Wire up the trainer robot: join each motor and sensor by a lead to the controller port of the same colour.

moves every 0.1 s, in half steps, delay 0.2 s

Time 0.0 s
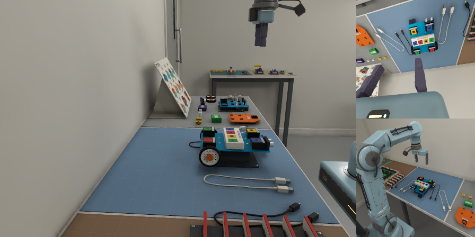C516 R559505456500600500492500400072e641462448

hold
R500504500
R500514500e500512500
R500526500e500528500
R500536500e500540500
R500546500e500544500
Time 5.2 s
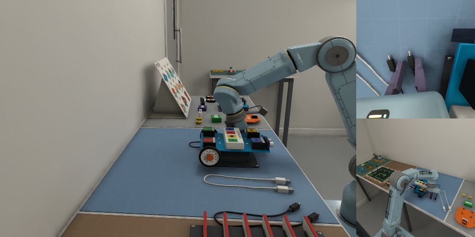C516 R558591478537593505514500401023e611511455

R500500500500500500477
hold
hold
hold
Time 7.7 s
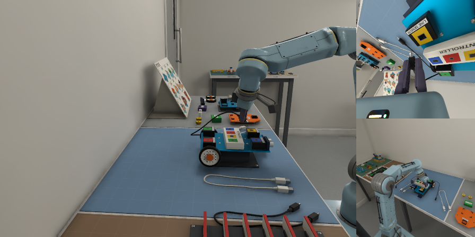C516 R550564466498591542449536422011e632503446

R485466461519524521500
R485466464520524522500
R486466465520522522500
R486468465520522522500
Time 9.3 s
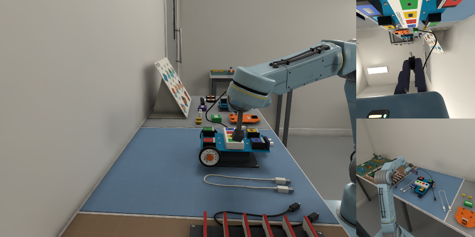C516 R537548438502544590400509498011e613513423

R499510501507508507500
R500504503503504506500
R501502501501502501500
hold
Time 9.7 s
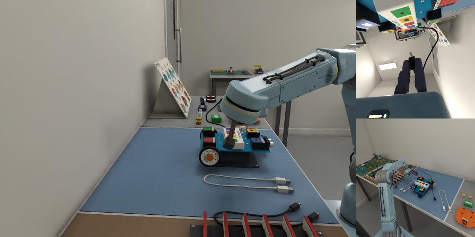C516 R537551438507537593400501507011e609516418

R500502500500500500500
hold
hold
hold
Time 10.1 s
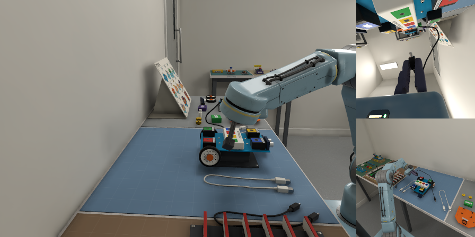C516 R537551438507537593400500508011e609516418

R500510500
R499520499
R499528499
R499532499
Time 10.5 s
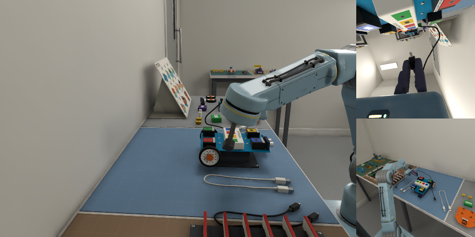C516 R537553438507537593400500508011e608517419

R500536500500500497500
R500536500
R499530501
R500524500
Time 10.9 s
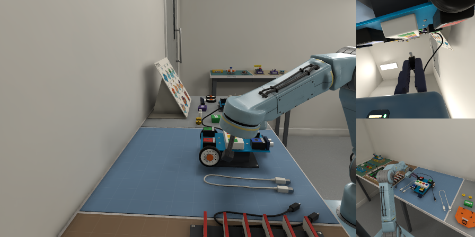C516 R537560438508537593400501508011e607518418

R501518499
R499514499
R500512500
R500512500
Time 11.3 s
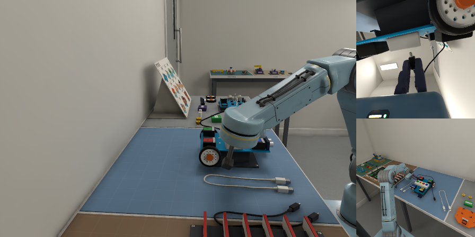C516 R536565438508537593400501508011e605519418

R500512500
R499514501
R500516503
R500518503
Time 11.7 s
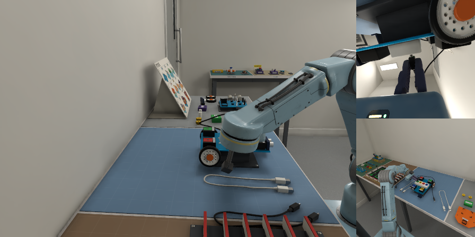C516 R536567438508536593400501508011e604519418

R500520503
R502520504
hold
hold
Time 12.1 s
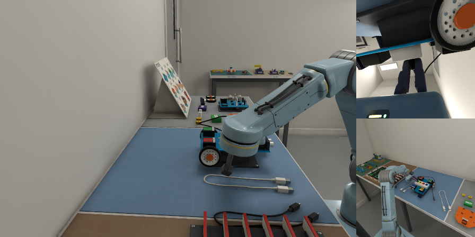C516 R536569438507536593400501508011e603520418

R500506503
R500500500
R500498500
hold
hold
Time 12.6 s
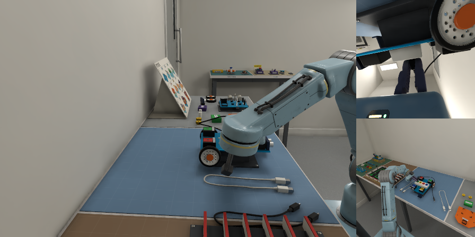C516 R536569438508537593400501508011e604520418

R497500500500500500510
R496500499500500500505
R497502500
hold
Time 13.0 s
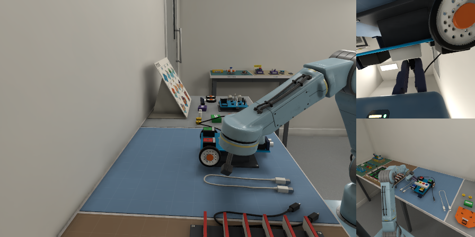C516 R536569438508537593400501508021e603520418

hold
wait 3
R500488483
R501474470499502501500
R508460471489508506500
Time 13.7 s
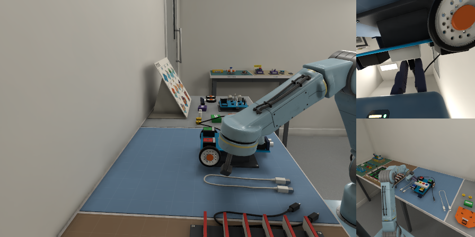C516 R536569438508537593400501508016e603520418

R517450485480512509500
R523450505476516513500
R525458521474518513500
R524468536474516513500
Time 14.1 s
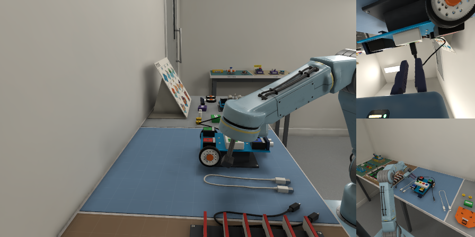C516 R538559432511546588401497514016e607517419

R521476545472516515507
R520486555472518515500
R519494565472518515500
R516500570474516513500
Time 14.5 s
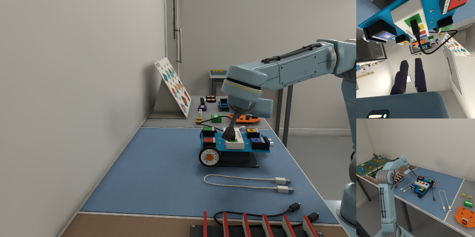C516 R543553439516563576404492526017e612513426

R515506575474516513500
R515510575474516513500
R513510573471516514500
R515514572471518514500
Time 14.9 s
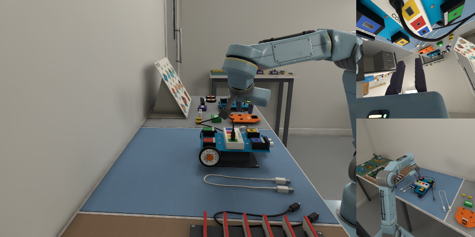C516 R546553455517579559410488541023e619508437

R515520569474518513500
R516530567474516513500
R517540566474518513500
R520552566472518512500
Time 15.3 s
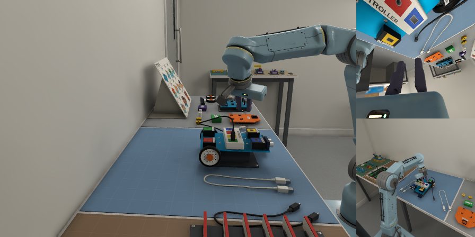C516 R549556470515591539417490555023e624506445

R520558560472518512500
R518558553475516512500
R514554538479514510500
R510540521485512508500
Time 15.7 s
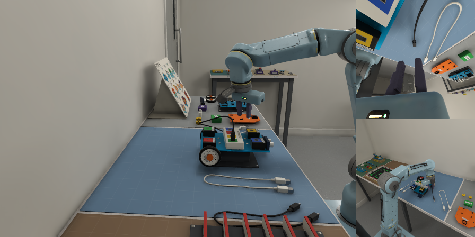C516 R554569486509598515428496569023e626505452

R504524507490506505500
R501514501494502503500
R501508501496502502500
hold
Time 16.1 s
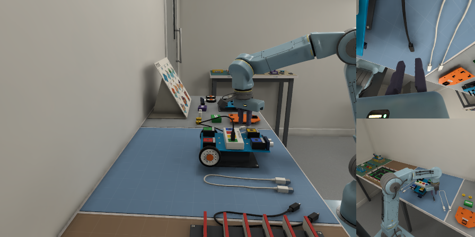C516 R556576490504600505433499574023e626505454

hold
hold
R501512499501502499500
R501526499501504499500
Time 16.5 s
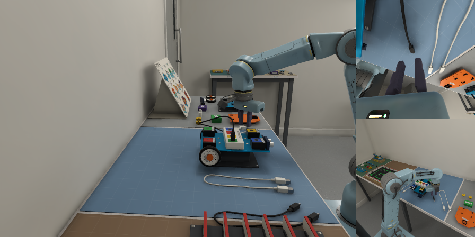C516 R556577490504600503434500575023e626505454

R504540498501504499500
R506546500501504499500
R503540500501504499500
R501530501
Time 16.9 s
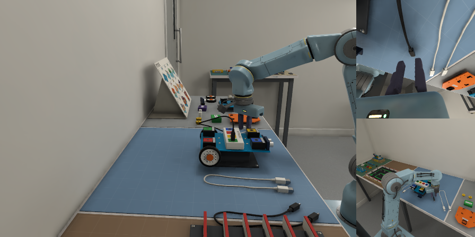C516 R557582490505600504435500576023e625506454

R501522501
R500514500
hold
hold
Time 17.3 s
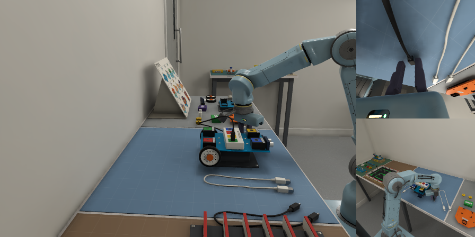C516 R557590490505600505437500577023e622506455

R500500500500500500477
hold
hold
hold
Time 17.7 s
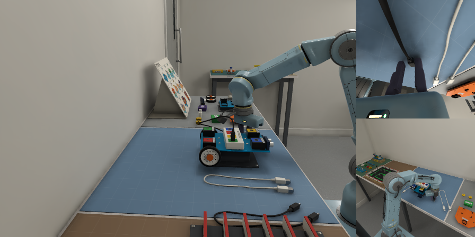C516 R557590490505600505437500577022e622506455

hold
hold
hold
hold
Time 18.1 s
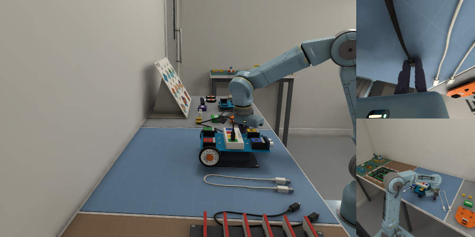C516 R557590490506600505437500577011e622506455

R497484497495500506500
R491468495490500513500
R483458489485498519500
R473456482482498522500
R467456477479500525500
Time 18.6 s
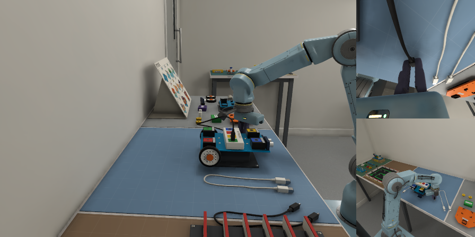C516 R556587490501600501437500577011e624506455

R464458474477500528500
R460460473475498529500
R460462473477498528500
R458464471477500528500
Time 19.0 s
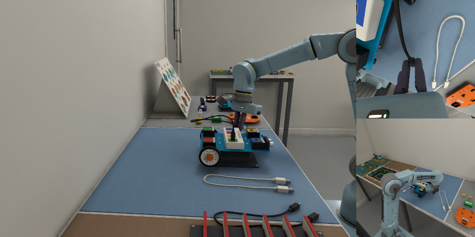C516 R548576484480597484436500577011e629505456

R460464470477500528500
R457468470477498528500
R457472470477498528500
R455474469475500529500
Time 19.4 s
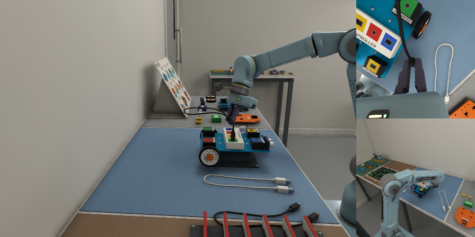C516 R540569479463588469436500577011e629504456

R455476469475500529500
R455482469477500528500
R457488470478500526500
R462494473478498526500
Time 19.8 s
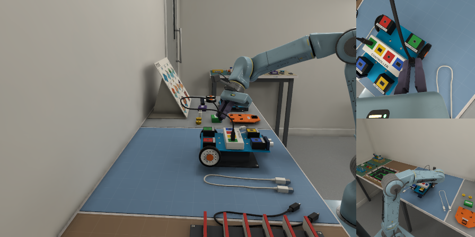C516 R530563472447571454435500576011e627505458

R471502478481498523500
R481506485486500517500
R488508492492500512500
R496506496
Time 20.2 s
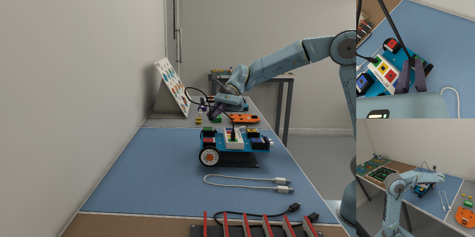C516 R522562466435552444435500576011e624506459

R497504497497500503500
hold
hold
hold
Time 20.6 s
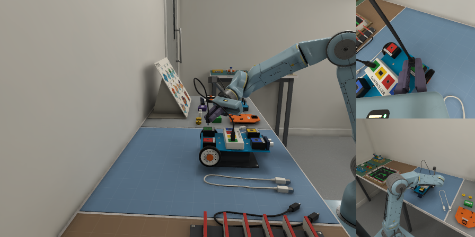C516 R521564465432546442435500576011e622507460

R499506501499502501500
R497512503497502503500
R499512501499502501500
R500508500
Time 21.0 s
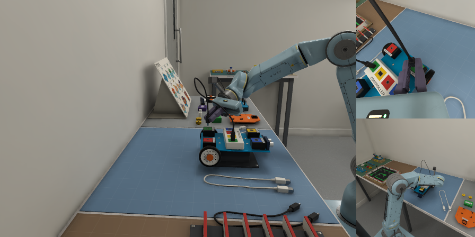C516 R520564465432545442435500576011e622507460

R500508500
R500512500
R500512500
R500512500
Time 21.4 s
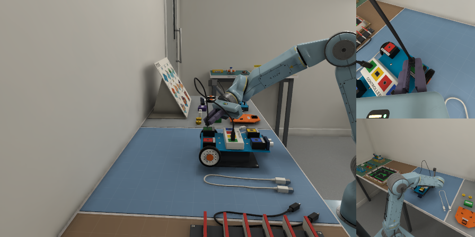C516 R520567465431544443436500577011e621507461

R499512499
hold
hold
R496514496
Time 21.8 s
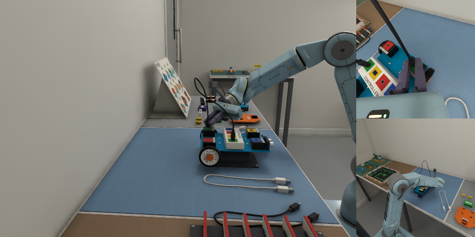C516 R520568465431544443436500577011e621507461

R494522495
R494522495
R493520493
hold
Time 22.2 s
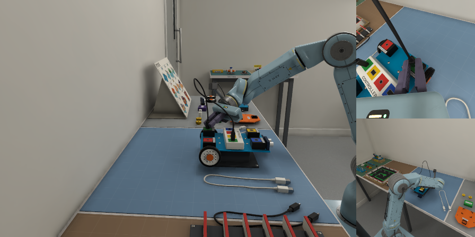C516 R520569465431544443436500577011e620508461

hold
R496510496
R497500497
R497498497
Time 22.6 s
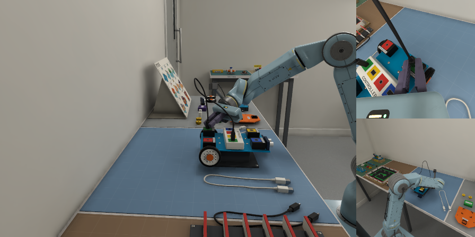C516 R520569465431543442436500577011e620508461

hold
hold
hold
R500498497
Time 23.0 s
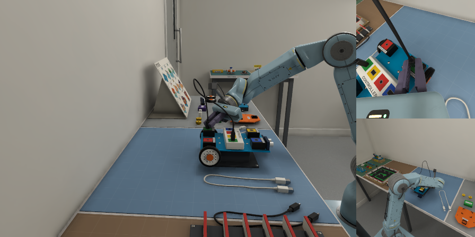C516 R520569465431545443436500577011e620508461

R500498497499500501510
R499498499499500501505
R496500502
hold
R499502501
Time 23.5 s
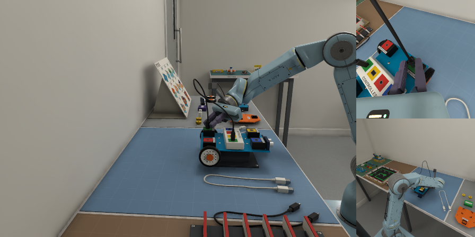C516 R520569465431544443436500577016e620508461

hold
hold
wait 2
R514488508501500499500
R531474510504500496500
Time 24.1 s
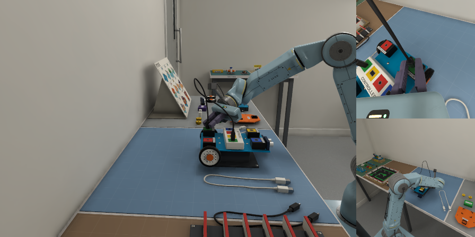C516 R520569466431544443436500577016e620508461

R548470493510502487500
R558476467515502478500
R561486447520502473500
R556496435523502470500
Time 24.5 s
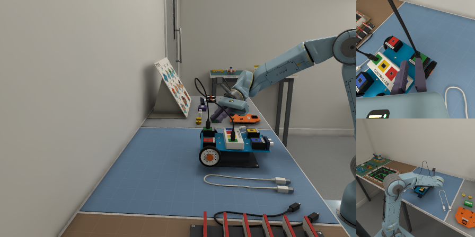C516 R528564465434551446437500577016e626505459

R549502428523502470500
R545504424523502470507
R539508424523502470500
R534512417522502468500
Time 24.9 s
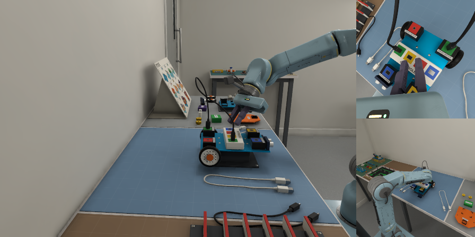C516 R539563450447573457438501578016e641502451

R527516413522502468500
R522518410525502468500
R519516413523504470500
R517516417523504470500
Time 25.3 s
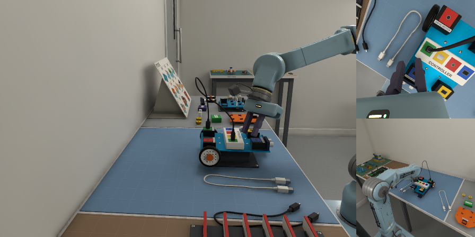C516 R546566432466590472439502579023e645501448

R517516415523502470500
R517516412523502470500
R519518410523502470500
R519520408523502470500
